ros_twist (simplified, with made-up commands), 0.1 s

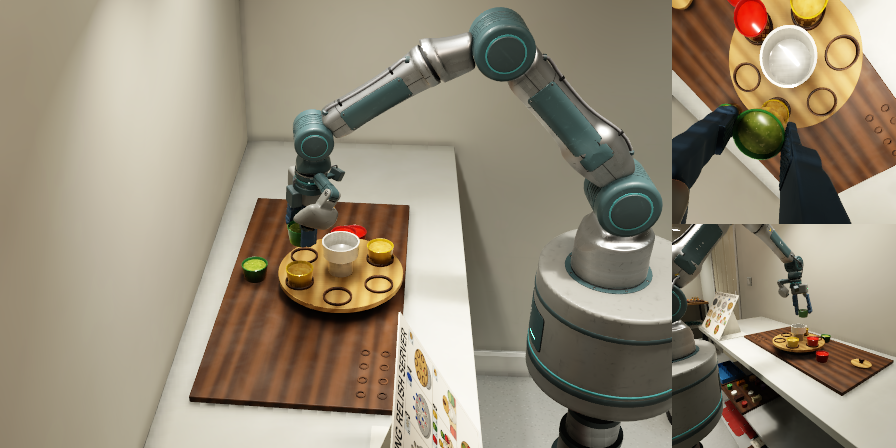R 647 49 1046, 8 -10 -99, -54 83 -13, 56. Base. Camera 414 1546 2026, 10 -84 -53, -99 -11 0

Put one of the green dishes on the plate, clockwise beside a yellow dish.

twist: {linear: {x: -0.220, y: -0.005, z: 0.001}, angular: {x: -0.03, y: 0.00, z: -0.28}}
gripper: {position: 0.047}
cmd_vel: {linear: {x: 0.000, y: 0.000}, angular: {z: 0.00}}
